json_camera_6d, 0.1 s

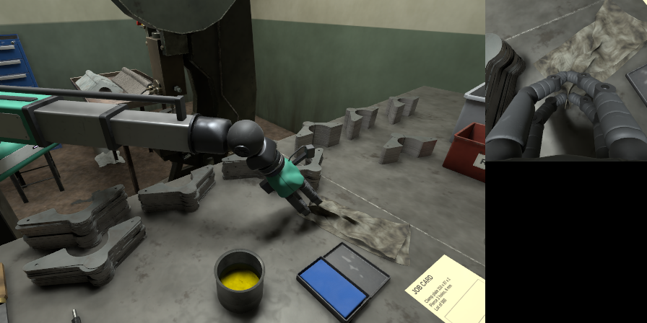R 162 97 655, 64 58 51, 21 51 -84, 0, tips 18 -3 147, 18 6 148, -18 11 148, -18 -6 148. Camera 1220, -1 -86 -52
{"arm": {"position": [0.162, 0.097, 0.655], "rotation": [0.744, -0.636, -0.204, 0.206, 0.509, -0.836], "gripper": 0.000, "thumb": [0.018, -0.003, 0.147], "index": [0.018, 0.006, 0.148], "middle": [-0.018, 0.011, 0.148], "ring": [-0.018, -0.006, 0.148]}}

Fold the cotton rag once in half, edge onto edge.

{"arm": {"position": [0.160, 0.103, 0.657], "rotation": [0.770, -0.613, -0.180, 0.206, 0.505, -0.839], "gripper": 0.001, "thumb": [0.018, 0.024, 0.130], "index": [0.018, -0.033, 0.120], "middle": [-0.018, -0.028, 0.122], "ring": [-0.018, 0.034, 0.120]}}
